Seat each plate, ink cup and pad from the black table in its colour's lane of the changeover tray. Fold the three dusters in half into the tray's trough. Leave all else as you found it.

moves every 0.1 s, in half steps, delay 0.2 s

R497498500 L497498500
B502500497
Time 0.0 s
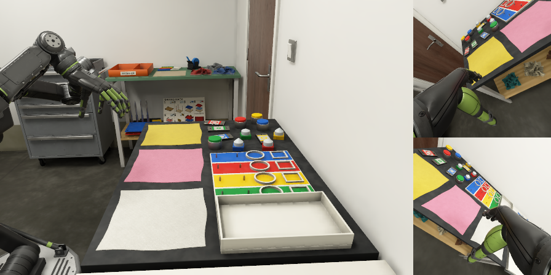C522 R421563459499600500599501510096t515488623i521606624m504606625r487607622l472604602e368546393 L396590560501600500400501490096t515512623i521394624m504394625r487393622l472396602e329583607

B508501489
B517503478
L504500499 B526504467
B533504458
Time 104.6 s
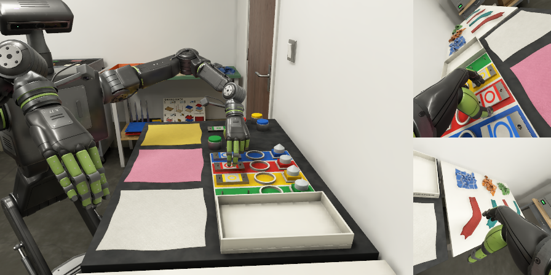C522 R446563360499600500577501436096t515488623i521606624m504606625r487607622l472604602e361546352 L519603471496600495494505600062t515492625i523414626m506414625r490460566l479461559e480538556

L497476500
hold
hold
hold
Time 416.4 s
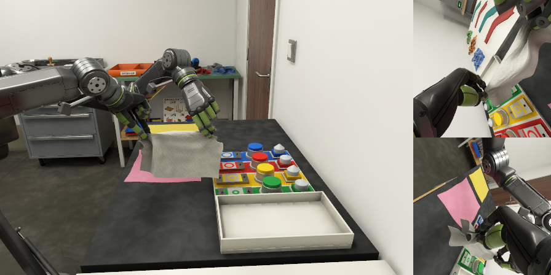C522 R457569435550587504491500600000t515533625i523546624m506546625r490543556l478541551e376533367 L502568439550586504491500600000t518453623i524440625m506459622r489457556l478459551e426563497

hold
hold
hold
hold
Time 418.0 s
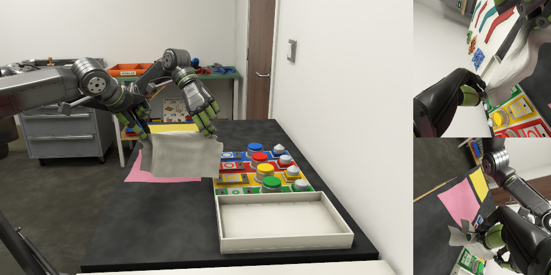C522 R457569435550587504491500600000t515533625i523546624m506546625r490543556l478541551e376533367 L502568439550586504491500600000t518453623i524440625m506459622r489457556l478459551e426563497

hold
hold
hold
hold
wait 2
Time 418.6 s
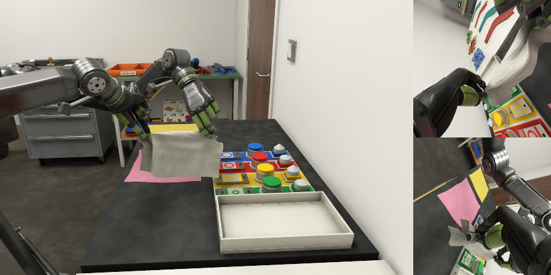C522 R457569435550587504491500600000t515533625i523546624m506546625r490543556l478541551e376533367 L502568439550586504491500600000t518453623i524440625m506459622r489457556l478459551e426563497

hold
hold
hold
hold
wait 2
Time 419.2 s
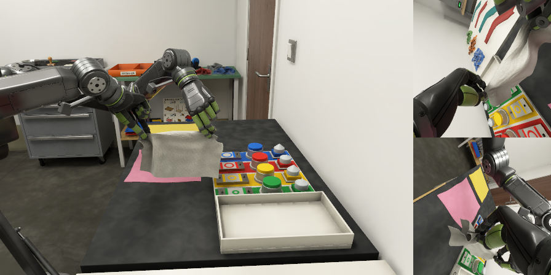C522 R457569435550587504491500600000t515533625i523546624m506546625r490543556l478541551e376533367 L502568439550586504491500600000t518453623i524440625m506459622r489457556l478459551e426563497

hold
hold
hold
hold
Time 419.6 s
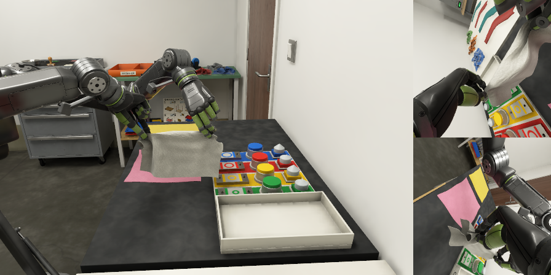C522 R457569435550587504491500600000t515533625i523546624m506546625r490543556l478541551e376533367 L502568439550586504491500600000t518453623i524440625m506459622r489457556l478459551e426563497

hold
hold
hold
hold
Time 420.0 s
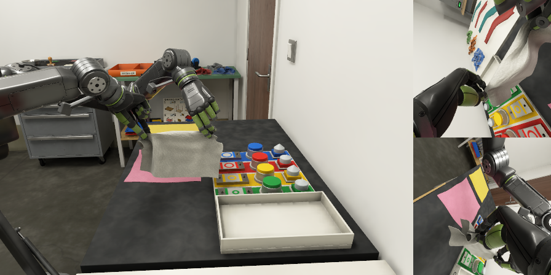C522 R457569435550587504491500600000t515533625i523546624m506546625r490543556l478541551e376533367 L502568439550586504491500600000t518453623i524440625m506459622r489457556l478459551e426563497

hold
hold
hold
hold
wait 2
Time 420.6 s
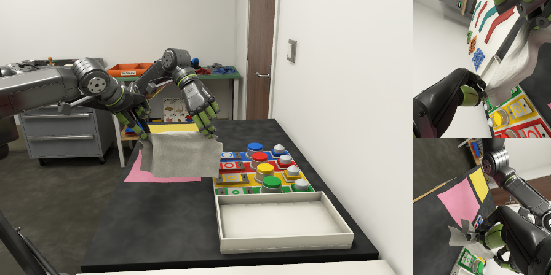C522 R457569435550587504491500600000t515533625i523546624m506546625r490543556l478541551e376533367 L502568439550586504491500600000t518453623i524440625m506459622r489457556l478459551e426563497

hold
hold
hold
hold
